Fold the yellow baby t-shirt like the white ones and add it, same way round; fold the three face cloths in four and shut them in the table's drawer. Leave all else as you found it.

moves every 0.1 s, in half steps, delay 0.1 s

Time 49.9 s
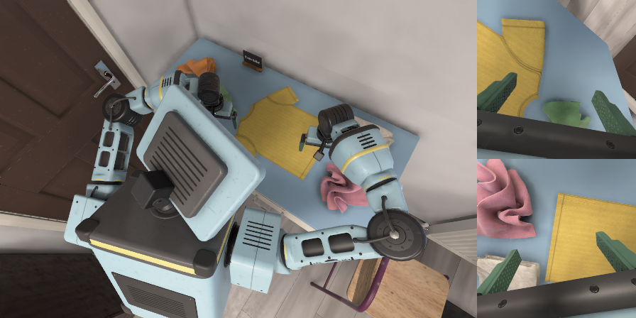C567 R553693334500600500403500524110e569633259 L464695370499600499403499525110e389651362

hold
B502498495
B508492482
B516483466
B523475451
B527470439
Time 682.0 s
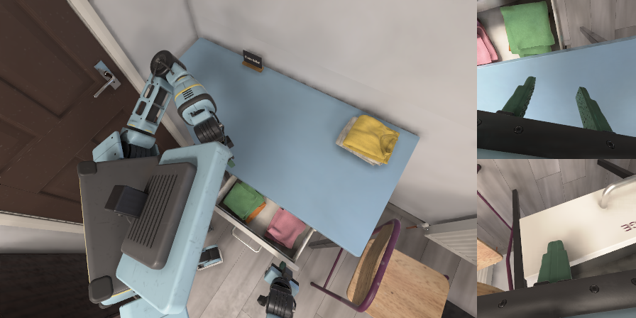C567 R518747242515588546421483559000e481683146 L470703336512599500453506588060e425649403

R521500528504502496500
R521500528
R523500530502500496500
R523500530502500496500
R523500530504500496500
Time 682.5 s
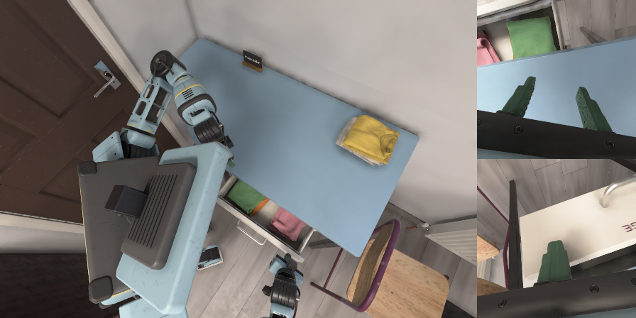C567 R524747249518586547421484559000e487686152 L470703336512599500453506588060e425649403

R523500530
R525500532502500496500
R525500534502502496500
R525498534502502496500
R527498534502500496500
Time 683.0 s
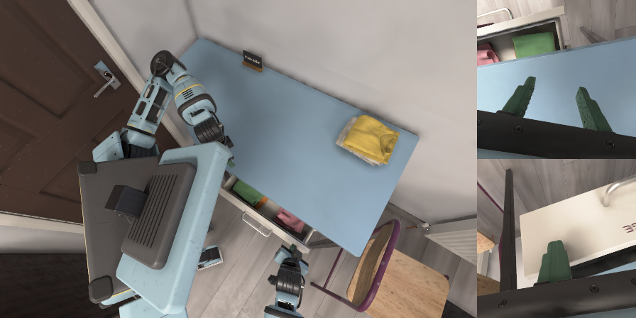C567 R530747258521585548421486559000e493689158 L470703336512599500453506588060e425649403

R527498536504500496500
R529498536
R527500536502500496500
R529500538502500496500
R527500536504502496500
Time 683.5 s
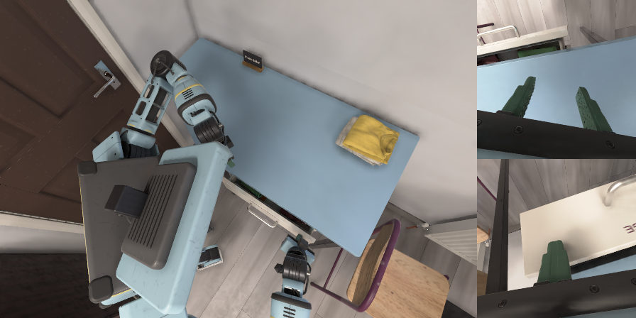C567 R537747267524583550420488559000e499692166 L470703336512599500453506588060e425649403

R518500522
hold
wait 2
R500500500
R502500502
R503500506
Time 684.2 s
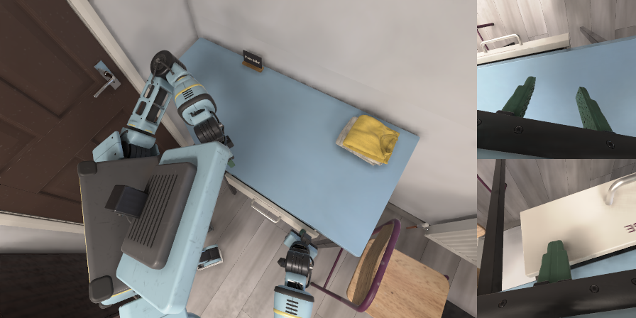C567 R540747271526582551421488560000e501694170 L470703336512599500453506588060e425649403

R505500508
R507500507
R505500508
R505500508
R507500507
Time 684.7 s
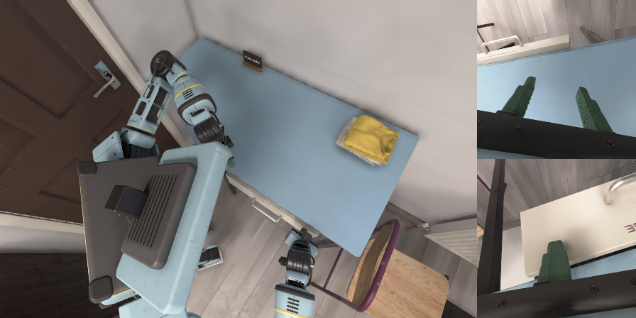C567 R541747272525583550421488560000e502694172 L470703336512599500453506588060e425649403

R507500507e507494509
R505500508
R505500508
R505502506
R505500506
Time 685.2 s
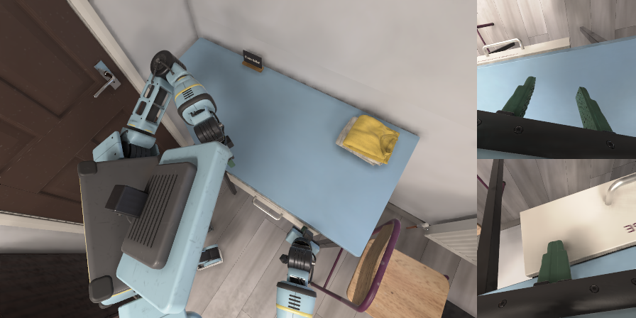C567 R543747274525582551421488560000e503693174 L471703336512599500453506588060e425649403

R505500506
R505500506
R503500506
R502500504
hold
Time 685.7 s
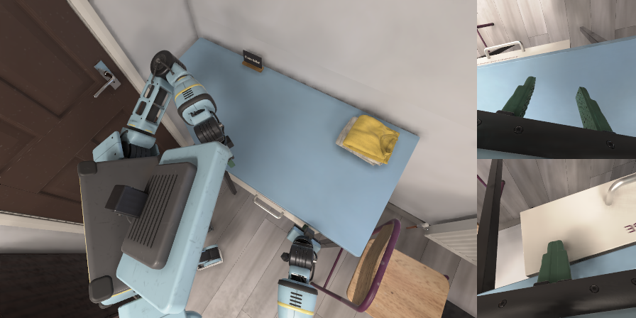C567 R544747275525582551421488560000e504694175 L470703336512599500453506588060e425649403

hold
R491494485498500500510 L500496502500502500505
R479490468498500500520 L498492504502504500510
R472486460498500500500 L496488502
R475484462496498500514 L496488502502502498505
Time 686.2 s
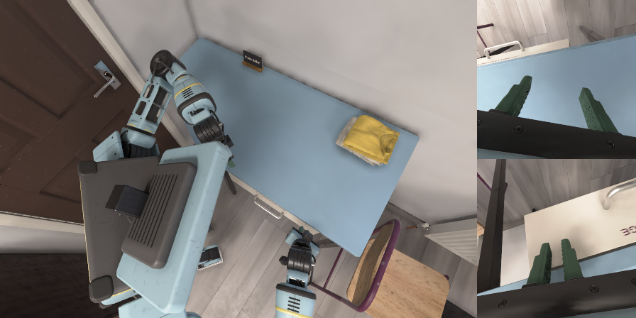C567 R541745271525583550421488560020e503693172 L470702337512599500454505589070e424648403

R477482466 L498490502502504498500
R479480472496500502511 L500490504502504500505
R482478476494502505500 L498490502502502500500
R484476477494502505512 L498490502502502498505
R484474477494502505500 L498490504502504498500
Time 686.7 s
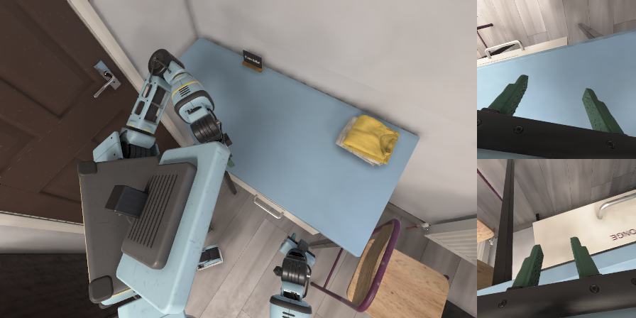C567 R535740263524585546421490560048e498689165 L470699337513599501456505590085e424647403

R484472477494502505511 L498490504502504500505
R484470479493502507500 L498490502502502500500
R484468481493502507511 L498488502502502500505
R486464481492502505500 L498488504502504500500
R486462483494502505511 L498490504502504498505
